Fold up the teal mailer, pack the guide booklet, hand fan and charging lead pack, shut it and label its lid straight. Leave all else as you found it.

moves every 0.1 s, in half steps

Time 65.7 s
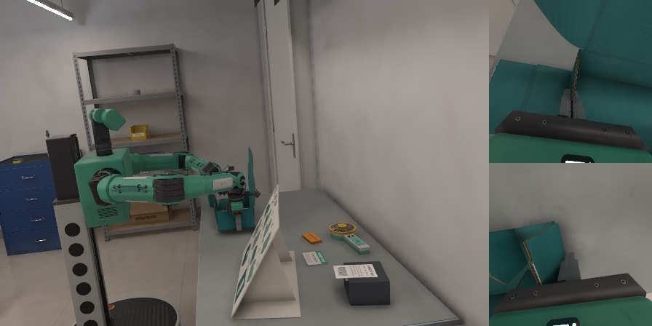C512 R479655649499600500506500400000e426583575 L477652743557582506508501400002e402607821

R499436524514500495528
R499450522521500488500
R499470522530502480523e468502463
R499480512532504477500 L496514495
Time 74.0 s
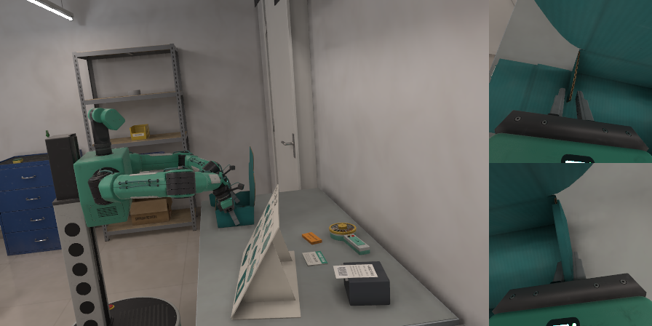C512 R477658674534594500505499400009e435583587 L478652743556583505508500400022e402607820

L490474500498502509500
L478450499498504519500
L467426498498504529500
L450420497498504536493e508448496
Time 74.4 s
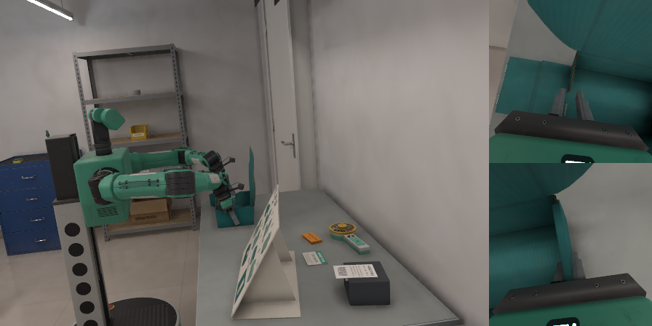C512 R477658674534594500505499400009e435583587 L472640743543590502506500400020e403601821

L430440500496504539500e500460503
L414468505497502540494e493476512
Re503522502 L401488508499502542500e489490514
L397500508498500539492e486502515
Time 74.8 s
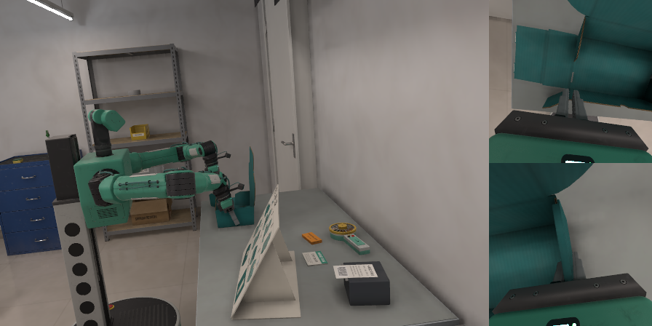C512 R477658674534594500505498400009e435583587 L456634743519598500504499400007e401596823

L398514506498500536500e483510520
L413538510499500532500e483524520
L447564510500500520500e485538514
R505546496 L486568519e481532518
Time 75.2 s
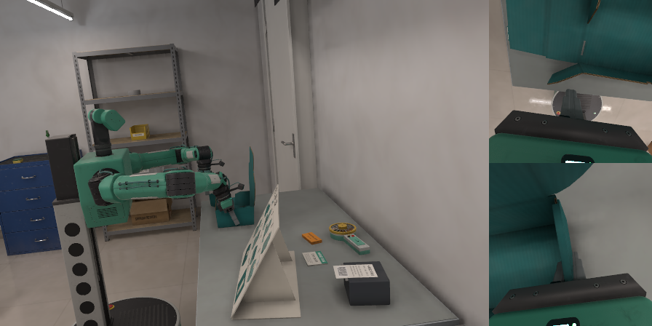C512 R477658674534594500505499400009e435583587 L438642745499600498504498400000e398600827

L523548540500500503500e481522516
L553524550e488512509
L578508536e508498493
L586504509
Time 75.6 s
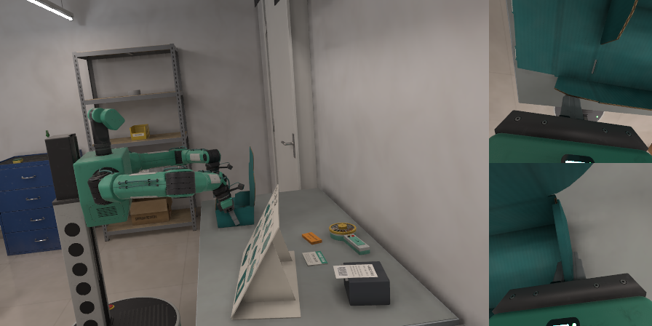C512 R477658674534594500505499400009e435583587 L450647754498600498505498400000e396602828

L585500476
L573498450
L550500427
L522500417
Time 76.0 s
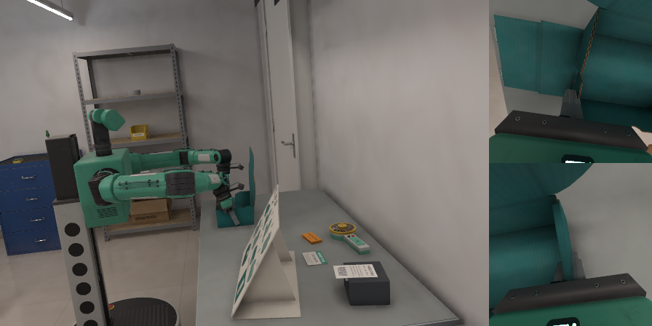C512 R477658674534594500505499400009e435583587 L463647742498600499505499400000e406602816

L490502413
L469500424e521496466
L461500448
L466500472
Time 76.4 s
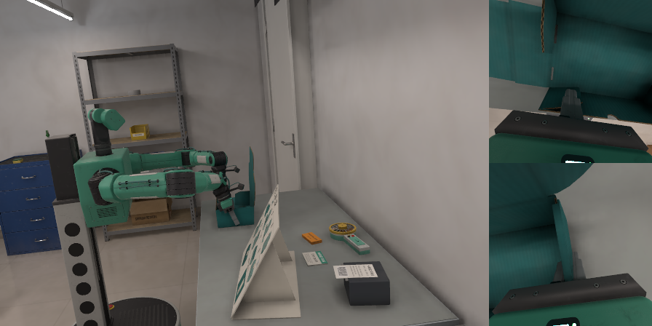C512 R477658674534594500505499400009e435583587 L457647729499600499505499400000e411602808

hold
L492502494
R504546495 L498502496
hold
L500500497
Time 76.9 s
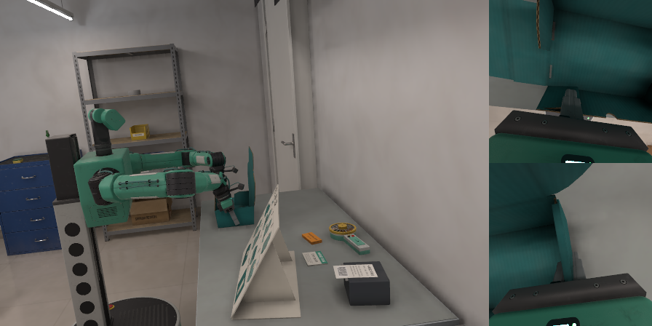C512 R477658674534594501506499400009e435583587 L456647728499600499505499400000e411602808

L503482500
L508458506
L519442532
L528444559
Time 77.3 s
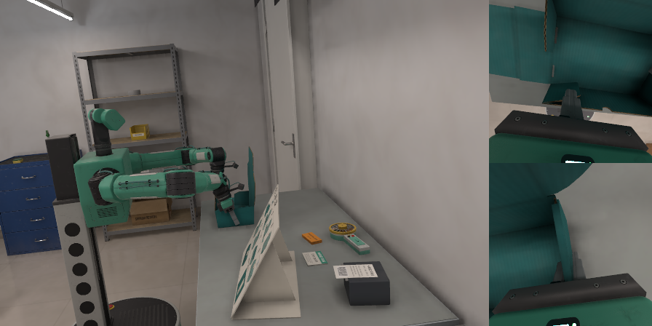C512 R477658675534594501506499400009e435583587 L457639731499600499505499400000e411598809

L534464585
L534490601
L534504608
L534506608e464496548
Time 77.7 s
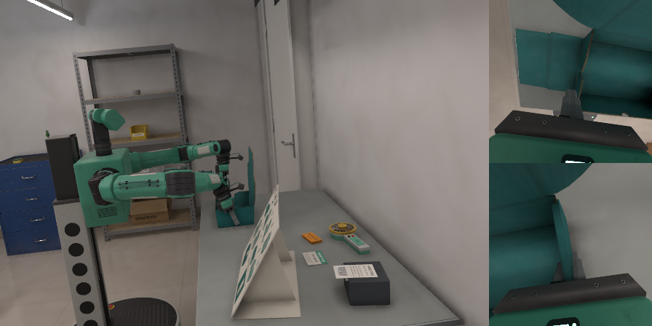C512 R477658675533594501506499400009e435583587 L464635751498600498505498400000e404597819

L532508607e465498544
L532512607e470498537
L529528602
L525542596
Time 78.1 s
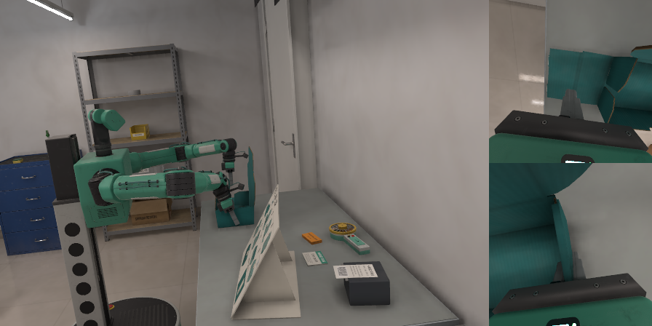C512 R477658675533594501506499400009e435583587 L470638774498600498504498400000e397597828

L517564580
L509586562
L504580541
L501562526e486520509
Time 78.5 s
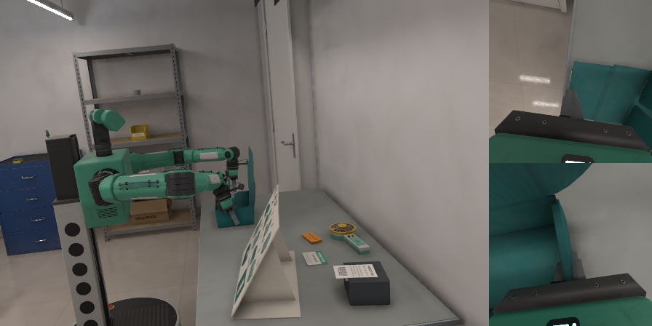C512 R477658675533594501506499400009e435583587 L472653788498600498505498400000e392604832

L502534511
hold
L501504498
hold
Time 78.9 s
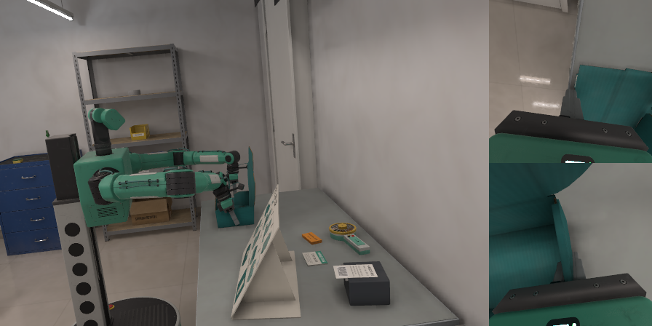C512 R477658675533594501506499400009e435583587 L472658790498600499504499400000e391605832

hold
hold
hold
L502500497
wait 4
L497502500
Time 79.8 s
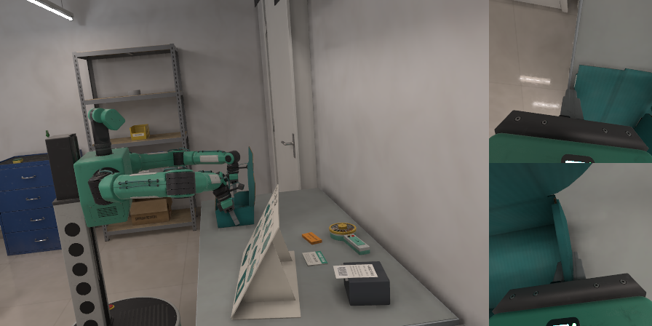C512 R477658675533594501506499400009e435583587 L472658789498600499504499400000e391605832

L494504501500498500500
L492504501
L494502501
L494502501
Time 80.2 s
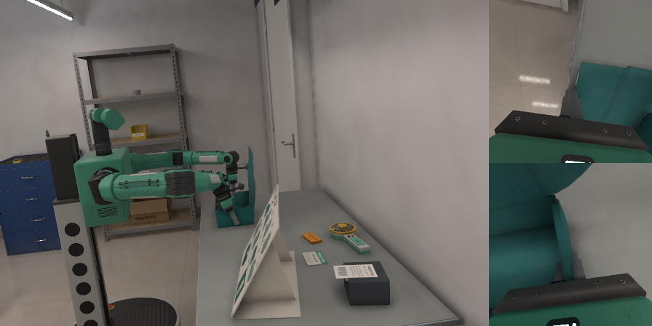C512 R477658675533594501506499400009e435583587 L470658790498600499505499400000e390605834

L496504499
L498506499
L501508498
L501508498
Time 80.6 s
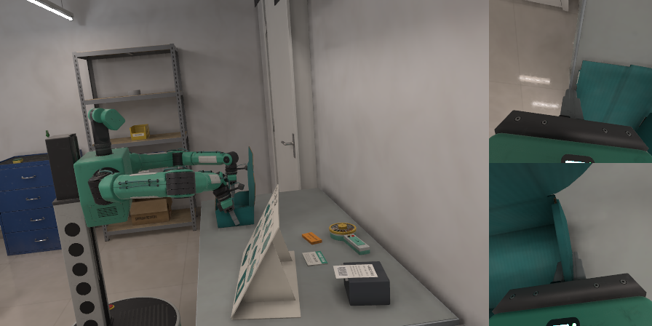C512 R477658675533594501506499400009e435583587 L470659790498600498505499400000e389606834

L501508498
L501506498500498500500
L501508498
L501500498500500500500
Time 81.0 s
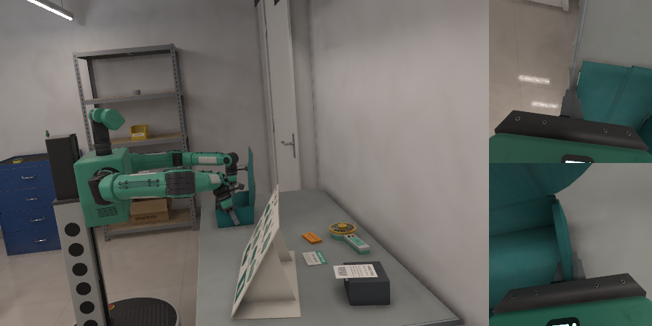C512 R477658675533594501506499400009e435583587 L470660790499600498506499400000e389606834

hold
hold
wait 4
L501500498503498500500
L502500497
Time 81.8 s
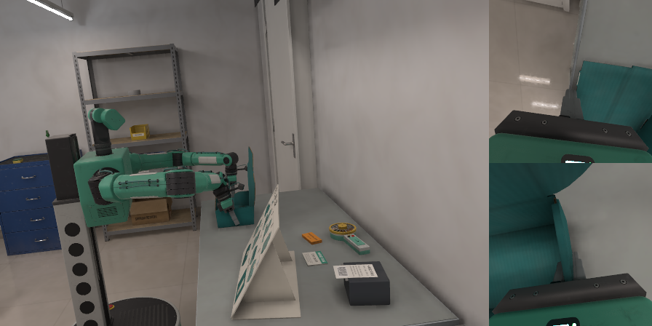C512 R477658675533594501506499400009e435583587 L470660790499600499507500400000e389606834

L502500494
L502500491501500498500
L501500488
L501500498500500500500
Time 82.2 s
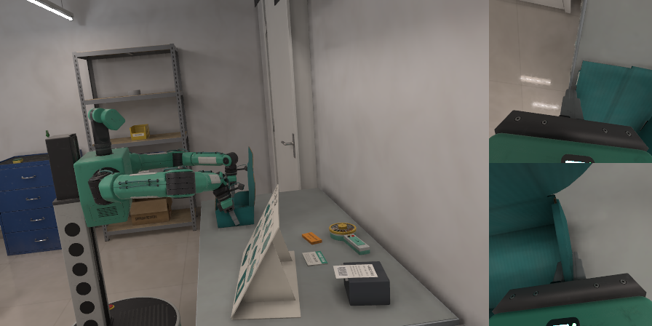C512 R477658675533594501506499400009e435583587 L470660789500600501507501400000e390606834

hold
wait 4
L502502494
L502500491498500499500
L503494490
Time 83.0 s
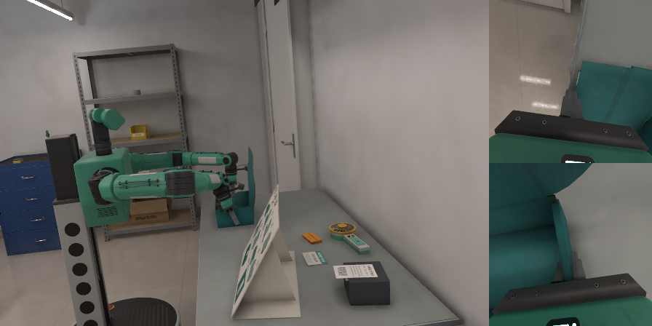C512 R477658675533594501506499400009e435583587 L470660789500600500507500400000e389606834

L503482490
L504466485
L506452479
L504446471
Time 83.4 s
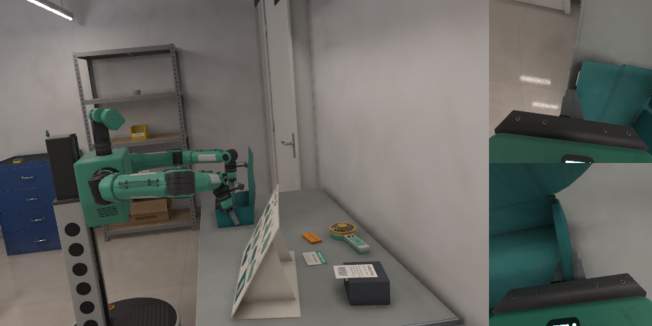C512 R477658675533594501506499400009e435583587 L470654788500600500507500400000e390604833

L505448464
L505454456
L506460449
L506474442
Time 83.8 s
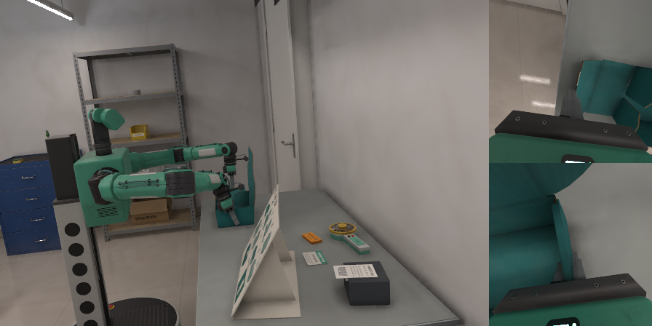C512 R477658675533594501506499400009e435583587 L470644782500600500507500400000e394600830

L506490439e528490473
L506516442
L506540449
L504564465
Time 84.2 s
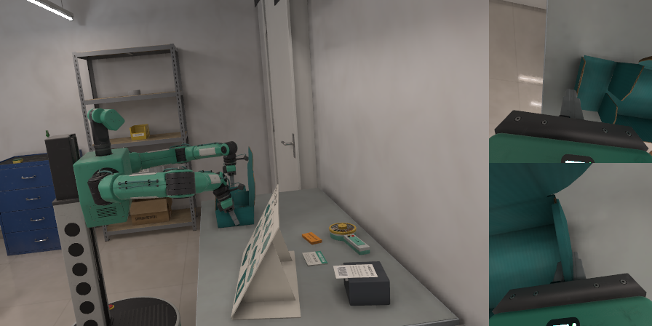C512 R477658675533594501506499400009e435583587 L471642771500600500507500400000e399600825

L503558482
L499554494
L499566502
R505546494 L503546510
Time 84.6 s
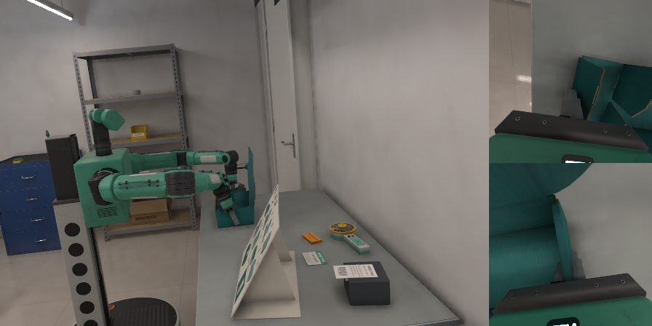C512 R477658675533594501506499400009e435583587 L471654768500600500507500400000e399605825

L501536508
L500526503
L501512498
L502504491
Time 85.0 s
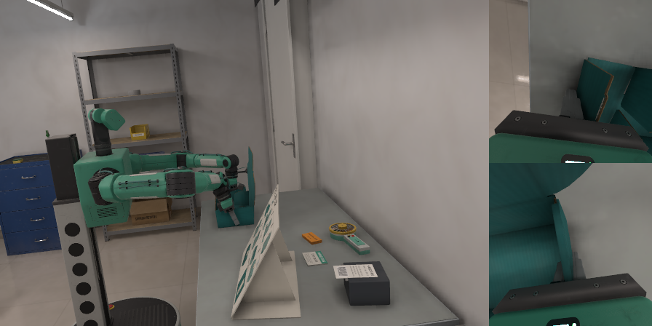C512 R477658675533594501506499400009e435583587 L471660770500600499507499400000e398608825

L501500488
L503492490
L501482488
L502464484
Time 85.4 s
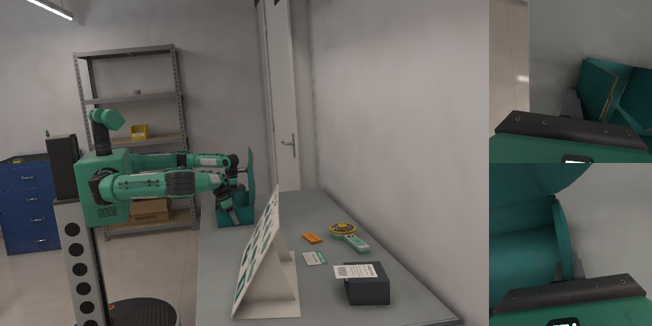C512 R477658675533594501506499400009e435583587 L471658769500600500507500400000e398607825

L503450480499502502514e512472491
L502440477494502498500
L504440475488500493533
L503456472478498486500
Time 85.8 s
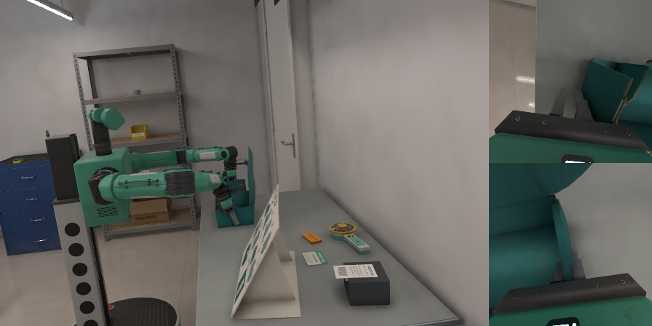C512 R477658675533594501506499400009e435583587 L471646768502600497507497400030e399602825

L502476474473498480523
L502488484471496476500
L504490485470496473514
L503490482469494474500
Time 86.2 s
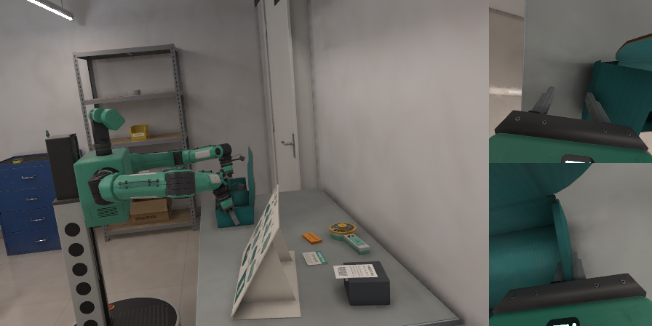C512 R477658674533594501506499400009e435583587 L472642763519596478507476403066e391606832

L503490472470494477503
L502490457476494482500
L502490447484496488500e498512499
L504496441491498496500e516506485
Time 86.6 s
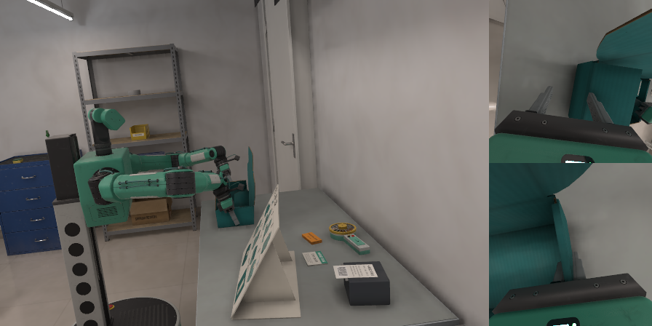C512 R477658674533594501506499400009e435583587 L472640757532588464506460409069e387611835

L506502439496500499495e529500474
L505506444e532502471
L505506446502500501491
L504508451509500502500
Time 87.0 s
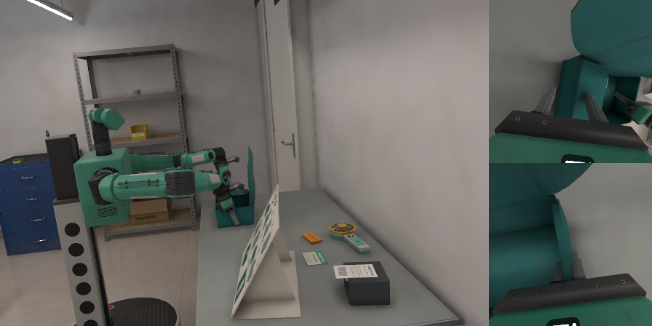C512 R477658675533594501506499400009e435583587 L473640744533586462506457410058e392611830

L504508458517500500500
L503516472526500502500
L501524488535500504500
L501530498539500502500
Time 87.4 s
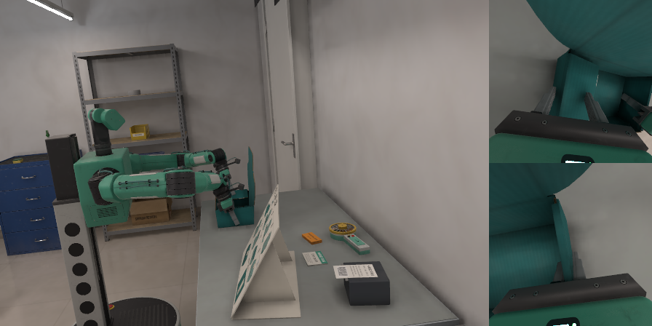C512 R477658675533594501506499400009e435583587 L473643739532592477507474404058e400608823

L502534501540500500497
L501540508540500497500
L501544516538500496485
L499540522535500496500
